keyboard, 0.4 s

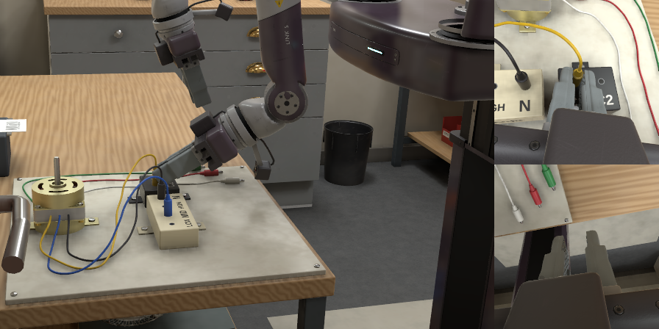R -71 330 1280, 32 94 8, -25 0 97, 22. L -115 408 1094, -83 56 -4, -5 0 100, 10. Base. Camera 459, 1 33 94, 100 -4 0

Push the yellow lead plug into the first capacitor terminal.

L> d1 f2 x10
